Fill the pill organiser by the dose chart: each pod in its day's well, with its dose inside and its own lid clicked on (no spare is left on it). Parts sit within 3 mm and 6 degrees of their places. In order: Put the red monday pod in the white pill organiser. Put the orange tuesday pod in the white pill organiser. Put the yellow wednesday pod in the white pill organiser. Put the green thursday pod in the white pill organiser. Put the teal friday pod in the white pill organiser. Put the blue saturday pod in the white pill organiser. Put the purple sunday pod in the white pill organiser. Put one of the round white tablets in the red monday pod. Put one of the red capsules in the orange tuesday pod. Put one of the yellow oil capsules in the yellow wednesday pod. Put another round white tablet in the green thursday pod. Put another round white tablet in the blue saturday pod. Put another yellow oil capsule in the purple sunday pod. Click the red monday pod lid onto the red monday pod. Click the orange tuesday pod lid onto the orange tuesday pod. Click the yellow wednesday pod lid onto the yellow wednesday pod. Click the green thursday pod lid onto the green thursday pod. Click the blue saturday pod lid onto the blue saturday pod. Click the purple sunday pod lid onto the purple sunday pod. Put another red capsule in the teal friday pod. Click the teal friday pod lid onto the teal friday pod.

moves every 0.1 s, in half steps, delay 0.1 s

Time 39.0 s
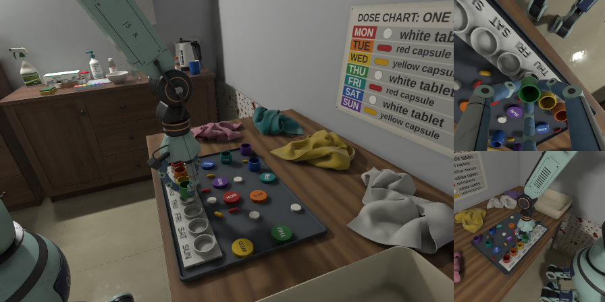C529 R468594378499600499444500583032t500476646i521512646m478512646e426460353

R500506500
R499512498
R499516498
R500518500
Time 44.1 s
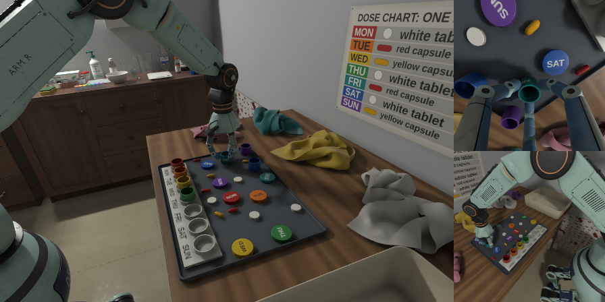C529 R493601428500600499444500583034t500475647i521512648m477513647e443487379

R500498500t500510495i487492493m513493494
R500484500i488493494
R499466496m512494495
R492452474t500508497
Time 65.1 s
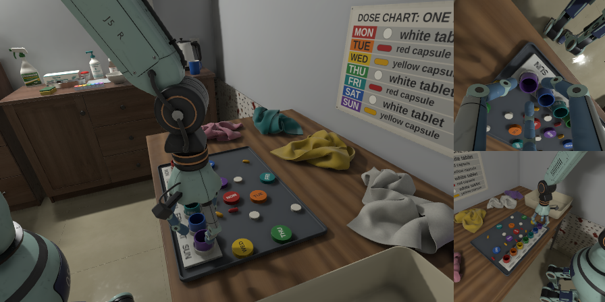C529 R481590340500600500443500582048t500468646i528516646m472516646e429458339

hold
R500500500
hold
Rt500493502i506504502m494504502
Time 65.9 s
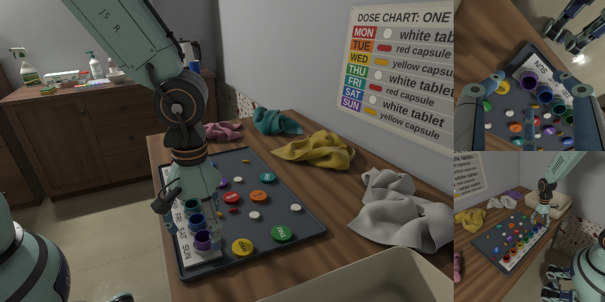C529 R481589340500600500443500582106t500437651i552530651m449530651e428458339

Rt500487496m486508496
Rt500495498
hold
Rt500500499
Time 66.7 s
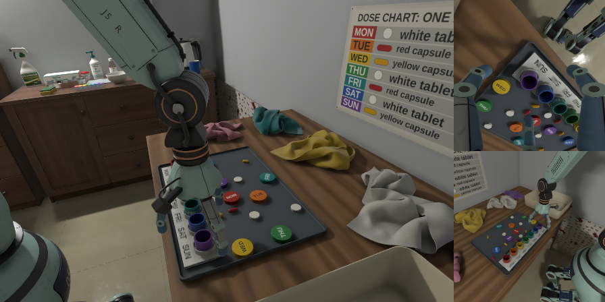C529 R481590340500600500444500583129t500428647i563536647m437536647e428458339

R525506519500506500500t500506500i490495500m509494500
R527506523500506500500t500504500i490495500m510494500
R530508523500506500500t500505500i491495500m510494500
R531508525500506500500t500506500i490494500m510495500
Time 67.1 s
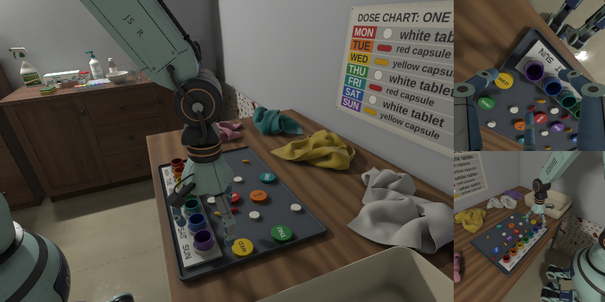C529 R488591345499600499449500586103t500437647i550529647m450529647e433461342

R530508526502506499500t500508500i490494500m510495500
R528508524502506499500t500509500i490494499m510494498
R530510523500506500500t500509500i490494494m510494494
R531510525500504500500t500508500i490494490m510494490
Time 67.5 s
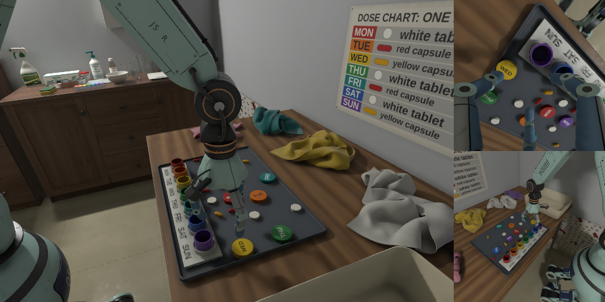C529 R494593350499600500452500588081t500446647i540523646m461523646e437464343

R531510525500504500500t500508500i489493488m511494488
R528510524500506500500t500511494i490494491m510494491
R530510523501506497500t500512490i492495495m508495495
R530512523501506497500t500512488i498499498m502499498
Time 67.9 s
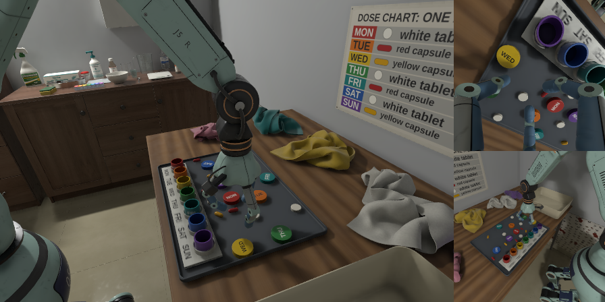C529 R500595355499600499456500590051t500458643i526515633m474515633e442468346

R528512524500506500500t500512492i497499500m503499500
R528514524500506500500t500509495i498499500
R527516523502506499500t500505500i499499500m501500500
R521516517502504499500t500496503i496497498m504497498
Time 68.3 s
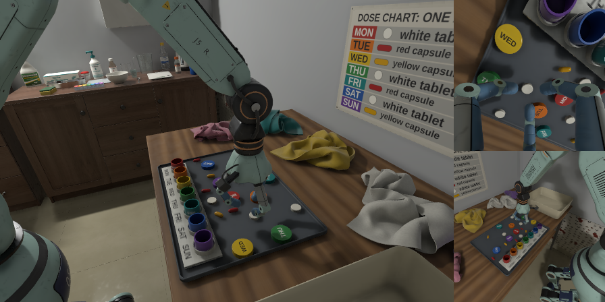C529 R507598360499600499460501592037t500472633i523513633m478513633e447473348

R514518510t500494502i499500500m500499500
R506520506500502500500t500502498
R501520502t500506497i501501501
R500510500
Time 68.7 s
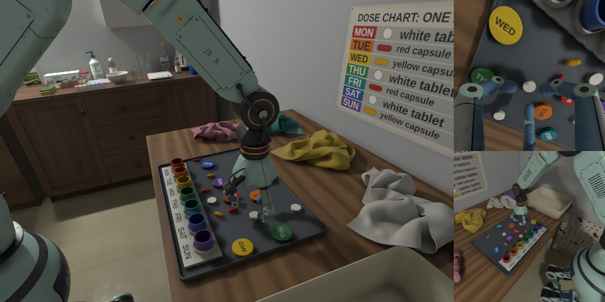C529 R509602362499600499462500592036t500471634i521513632m478512632e451476350

hold
hold
R500510500
R500518500
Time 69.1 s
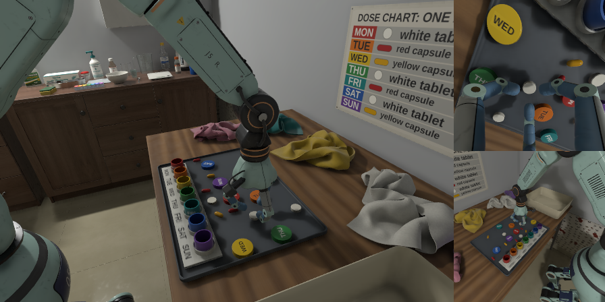C529 R509603362499600500462500592034t500475633i522513633m478512632e451477350

R500520500
R500516500
R500512500
R500506500
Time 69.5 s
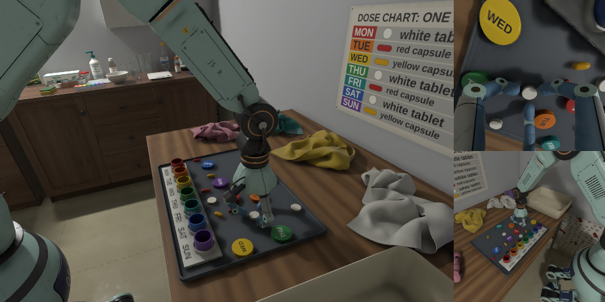C529 R509607362499600500462500592034t500475633i522513633m478512632e453480350

R500504500
R500502500
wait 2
Rt500505500i496497500m504498500
hold
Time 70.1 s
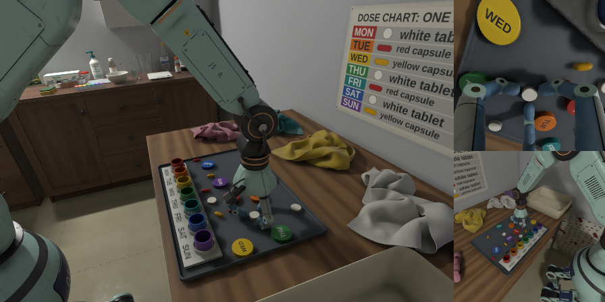C529 R509608362499600500462500592034t500475633i522513633m478512632e454480351

Ri496497500m504498500
Rt500503500i495497500m504498500
Rt500503500i495498500m504498500
Rt500504500i495498500m504498500
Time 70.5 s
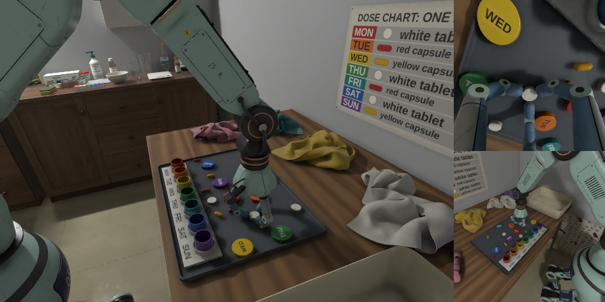C529 R509608362499600500462500592024t500480633i517510633m482510633e454480351

Rt500499499i499499499m501500499
Rt500501498i497498497m503498497
Rt500502498i495497496m505497497
Rm504498498
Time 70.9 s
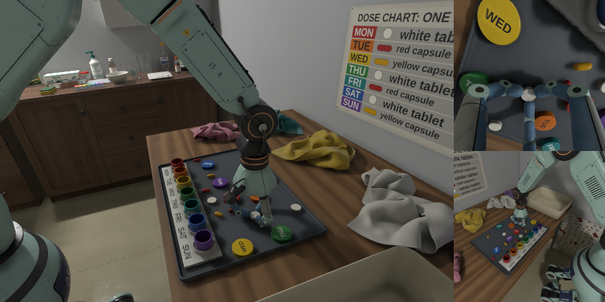C529 R509608362499600500462500592019t500481632i514508632m485509632e454480351

R500494500t500503499
R500482500t500502499i498499499m502499499
R486470512
R465462533m502498499
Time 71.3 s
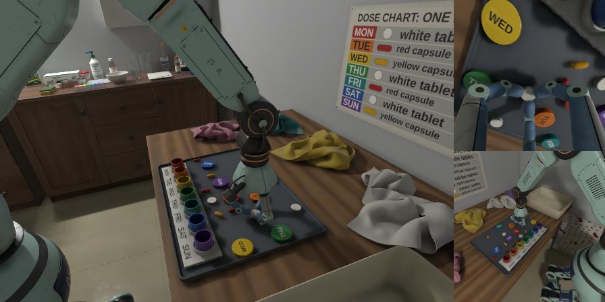C529 R509605363499600500462500592019t500481632i514508632m485509632e453479350

R445466554
R430474569
R425482575
R420486578
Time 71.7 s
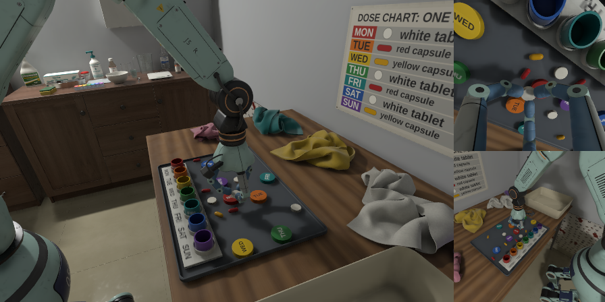C529 R497598375500600499462501592019t500481632i514508632m485509632e444472354

R420490578i498498499m503498498
R418492579t500503499i497498499m503497498
R420494578
R419496576t500503498
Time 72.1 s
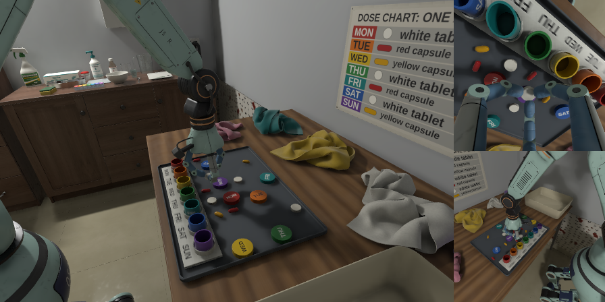C529 R477596395500600499462501592019t500481633i514508632m485509632e433467361

R420496578
R420496578i497497498
R426498569
R440500557
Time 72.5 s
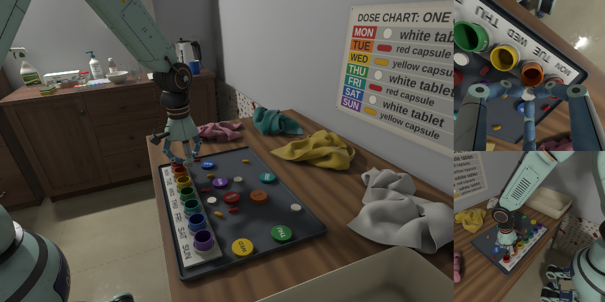C529 R462595410500600499462501592019t500481632i514508632m485509632e427466366

R459506540i498498498
R482512517t500502499i499498499m502498499
R498512504
hold
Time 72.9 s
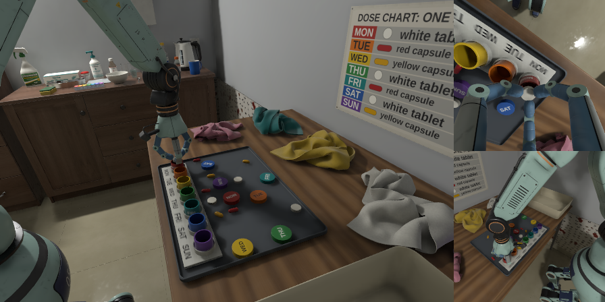C529 R455597417500600499462501593019t500481632i514507632m485509632e424467371

hold
hold
R498500501
R499500503
R499500503
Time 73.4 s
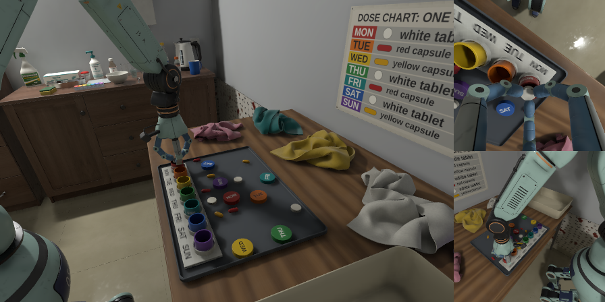C529 R455597417500600500462500592019t500481632i514507632m485508632e425468371

hold
hold
R500502500i499499499m501498499
Rt500501500i499500500m500499500
Rt500499500i501501500m499501500
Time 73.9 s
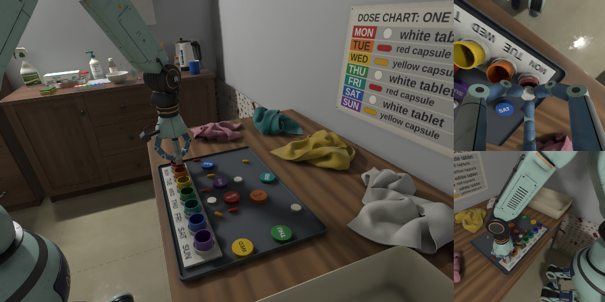C529 R455598417500600500462500592019t500481632i514507632m485508632e425468371

R502498499t500496500i503502500m497502500
R508492490t500494500i506503500m495503500
R519484478t500496500i506504500m495503500
R539484457500502500500
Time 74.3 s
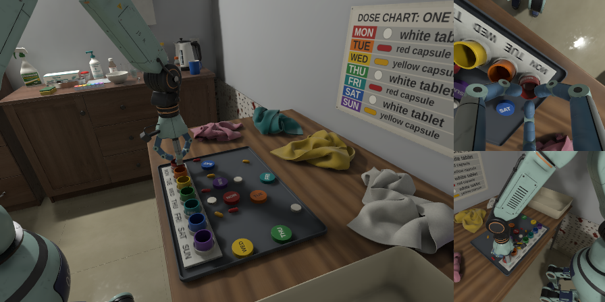C529 R455597417500600500462500592025t500477633i517509632m482510632e425467370

R555488439500506500500
R566494426500508500500
R567498424500508500500
R568498423499508498500
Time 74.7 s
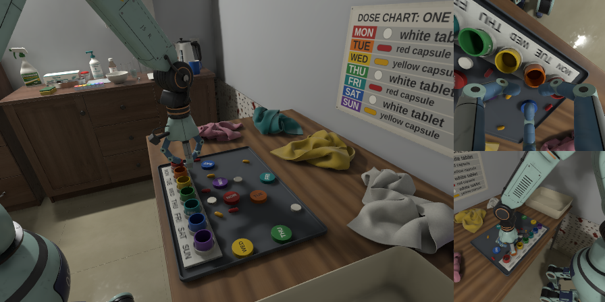C529 R468594402499600500466499594032t500475633i521512632m479512632e429465362

R568500423499508498500
R570504421497508499500
R571506423497506499500
R571510423499506498500
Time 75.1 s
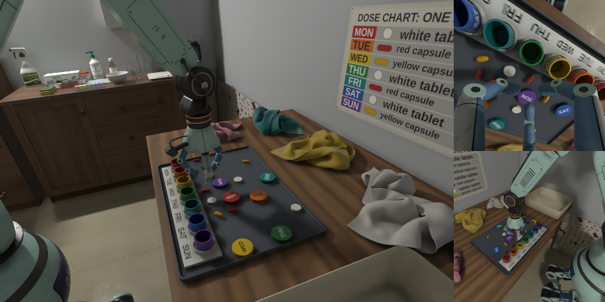C529 R481595387499600500471500596033t500475633i521512632m479512632e433466357

R566516426499508498500
R550526442499506498500
R533534463499504498500
R517530482
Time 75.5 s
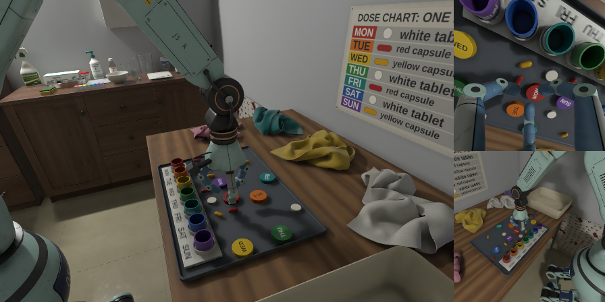C529 R495598371499600500476500597033t500475633i521512632m479512632e442469352

R506522494
R500512500
hold
hold
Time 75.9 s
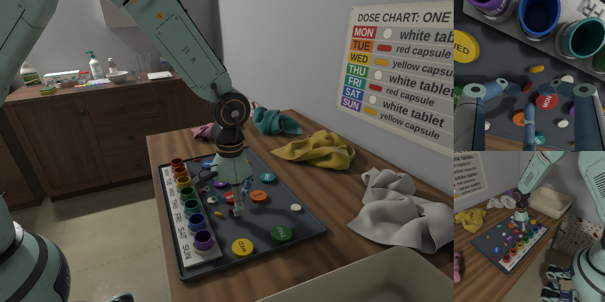C529 R497603369500600500476500597033t500475633i521512632m479512632e445472353

hold
R500508500t500502500i499499500m501500500
R498516501t500504499i496498498m504498498
R498516501t500501500i499500500m501500500
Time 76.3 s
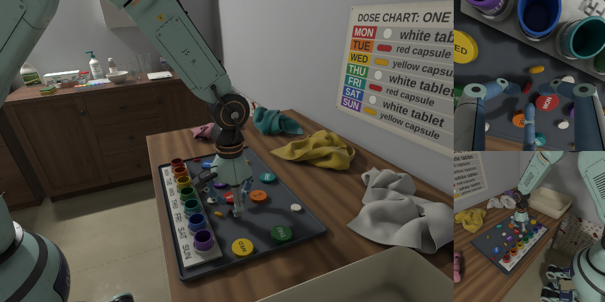C529 R497604369500600500476500597031t500476632i520512632m479512632e445473353

R500514500t500502499i497498499m503498499
R500512500t500499500i500500501m500500501
R500506500t500502499i497498499m503498499
R500502500t500499501i501500501m499501501
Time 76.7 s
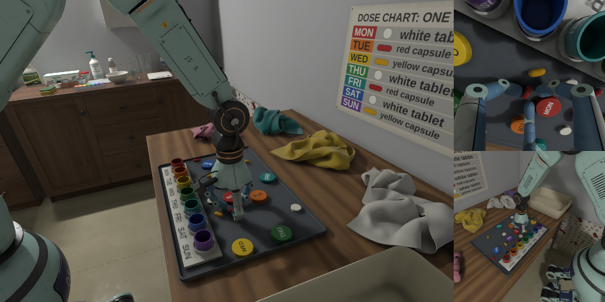C529 R497607369500600500476500597026t500478632i518510632m482510632e447475354

Rt500502500i498499499m502499499
Rt500499501i501501501m499501501
Rt500502499i498499499m502499499
Rt500504501i497498501m503498501
hold
Rt500504501i497498501m503498501
Rt500504500i496498500m504498500
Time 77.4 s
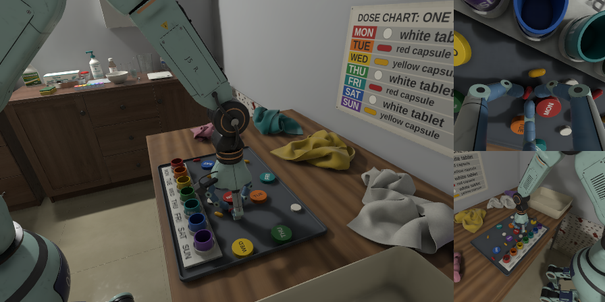C529 R497607369500600500476500597019t500482633i515509632m484509632e447475354

Rt500504500i495498500m504498500
Rt500504500i495498500m504498500
Rt500500499i498499500m502499500
Rt500501498i498498497m502498497
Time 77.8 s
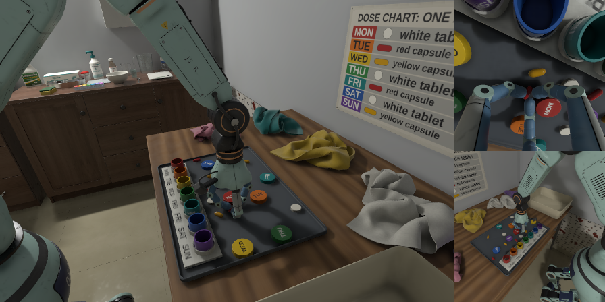C529 R497607369500600500476500597011t500486633i511507634m488508633e447475354

Rm502498497
Rt500503499i498497498m502498498
Rm501498500
Ri499498500
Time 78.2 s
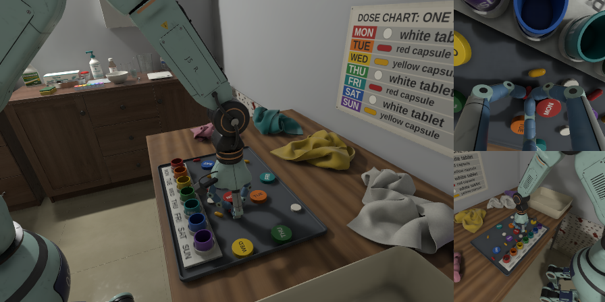C529 R497607369500600500476500597010t500485633i510507632m489507631e447475354

hold
R500500500
R500490500
R497478502
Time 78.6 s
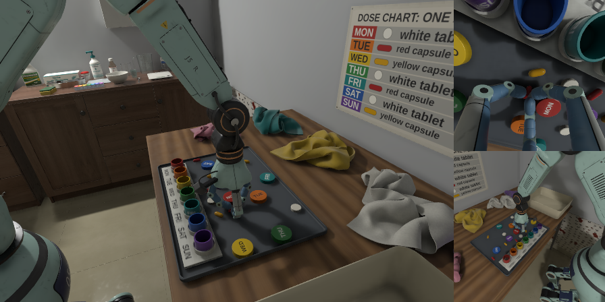C529 R497607369500600500476500597010t500486633i510507632m489507632e447475354

R486466514
R471458529i500497499
R453462544
R439472556
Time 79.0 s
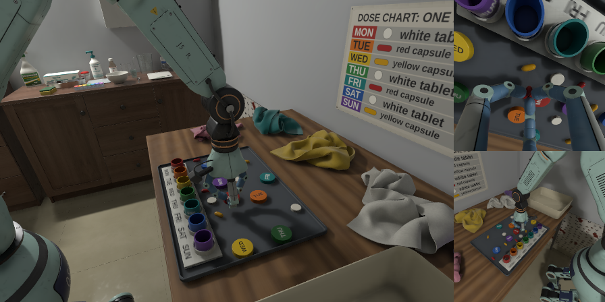C529 R493600372500600500476500597010t500486633i510507633m489507632e442470353

R433484562
R433490565
R434494564
R430496564
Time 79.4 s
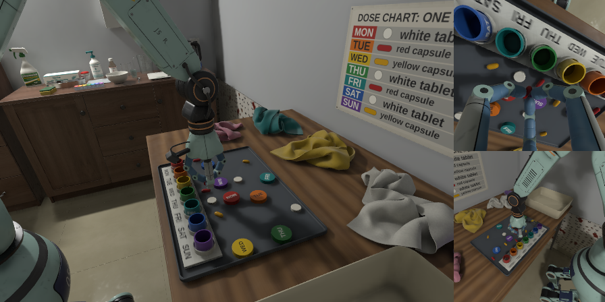C529 R478596387500600499476501597010t500485633i510507633m489507632e431465358

R432498563
R433500562
R444500552
R457502541
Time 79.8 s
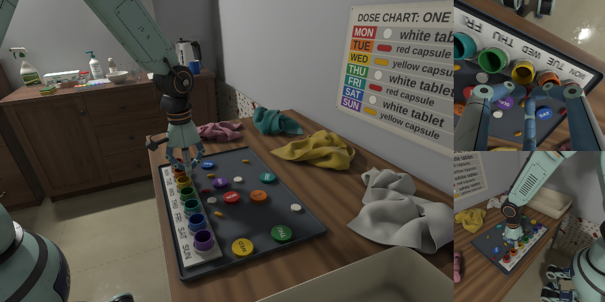C529 R463595401501600499476501597010t500485633i510507633m489507632e426464363

R477510523
R493516507
R500512500
hold
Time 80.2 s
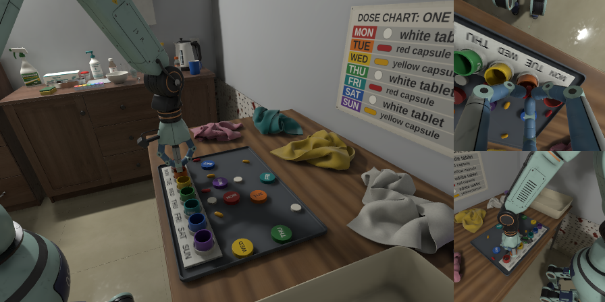C529 R459598405500600499476501597010t500485633i510507633m489507632e426465366

R500500500
hold
Rt500503498i500498499m500498499
R500502500t500501500i500499500m500499500
Rt500499500i501501500m499501500
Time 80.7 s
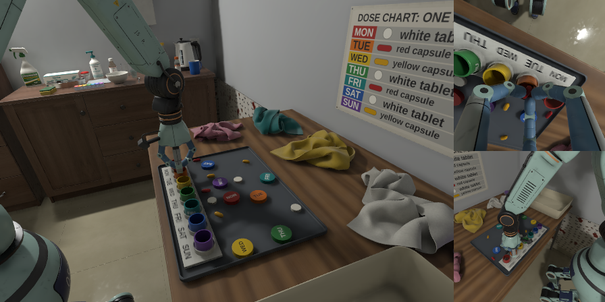C529 R459598405500600500476500597010t500485633i510507632m489507632e426465366

Rt500496500i503502500m497502500
R503498501t500494500i505503500m495503500
R512492504i507503500m494503500
R527486511500504500500t500497499
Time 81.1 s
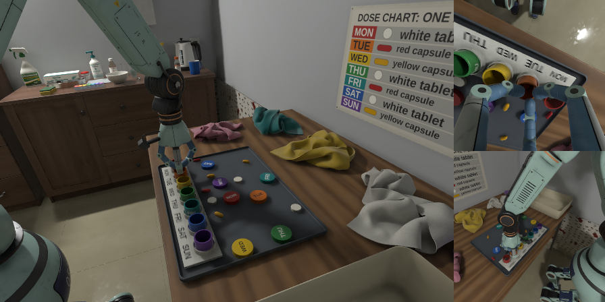C529 R459598405500600500476500597016t500482633i512508632m487508632e426465366

R554490524500516500500t500499499
R578496534500530500500
R592500539500536500500
R597500541500536500500
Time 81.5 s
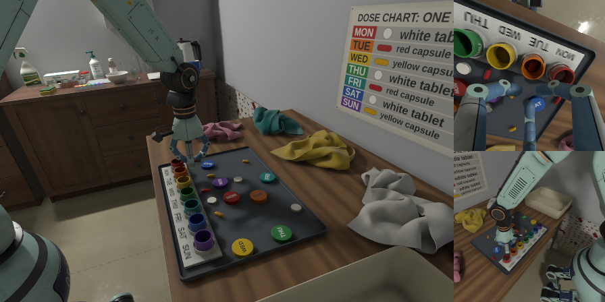C529 R470596410500600500488500599025t500479632i517510632m483510632e430469368

R600502541500536500500
R603504542502536499500
R600506541502536499500
R594510540502536499500
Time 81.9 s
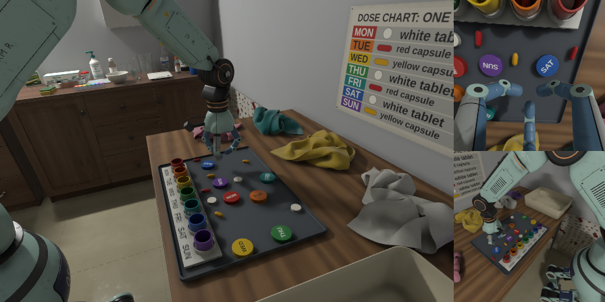C529 R492596419499600499516501599025t500479632i517510632m483510632e441480373

R572522531501528497500
R548530521501520497500
R521528510502510499500
R507522503
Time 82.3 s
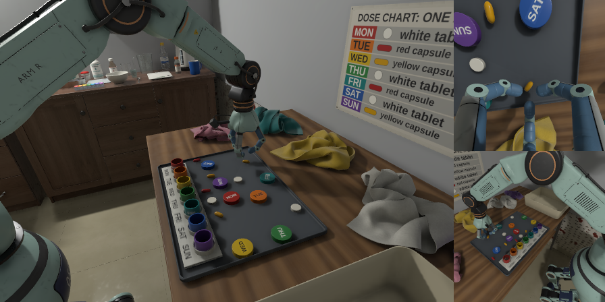C529 R508600425499600499537501593025t500479632i517510632m483510632e450494378

hold
hold
hold
R500510500500504500500
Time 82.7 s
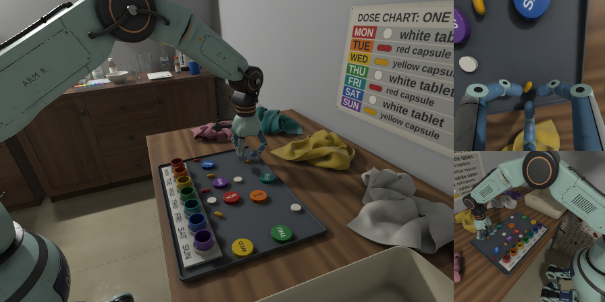C529 R509603425499600500538500592025t500479632i517510632m483510632e451496378

R500518500499508498500
R501518502499508498500
R500514500500504500500
R500510500500502500500
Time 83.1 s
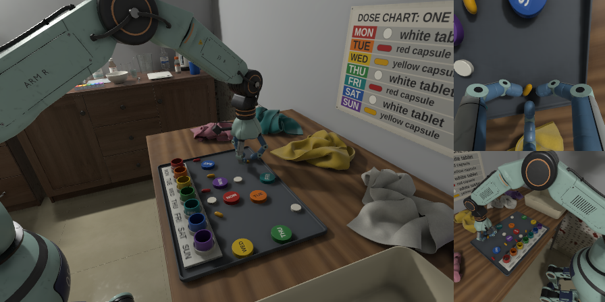C529 R509606426500600500542500591025t500479632i517510632m483510632e452498379

R500506500
hold
R500502500
hold
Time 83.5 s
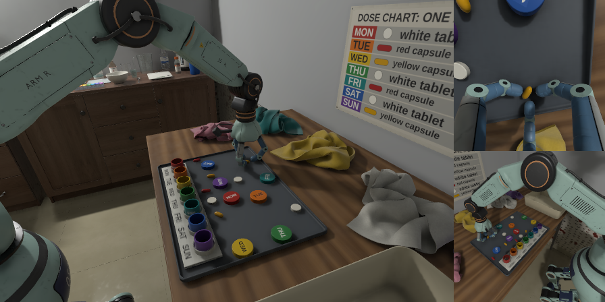C529 R509607426500600500543500590025t500479632i517510632m483510632e452499379

hold
Rt500506500i496497500m504497500
hold
Rt500505500i496497500m504497500
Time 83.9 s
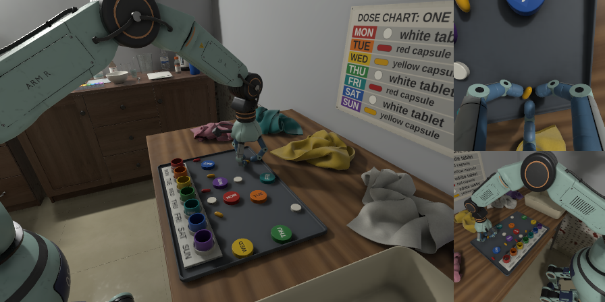C529 R509608426500600500543500590020t500482633i516509633m484509633e452499379

Rt500504500i496498500m504498500
Rt500504500i496498500m504498500
Rt500501500i495498500m504498500
Rt500500499i497498498m502498498
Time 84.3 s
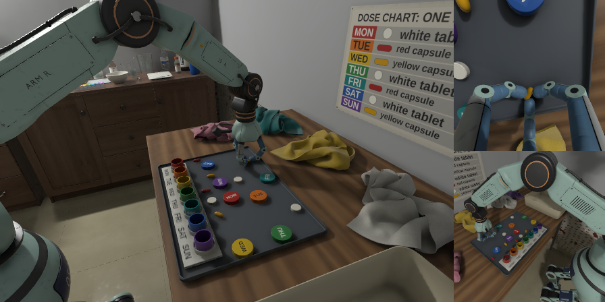C529 R509608426500600500543500590012t500487633i512507633m488507633e452499379

Rt500502498i496497496m504497496
Rt500502498m504498496
Ri497498497
Ri499498498m502499498
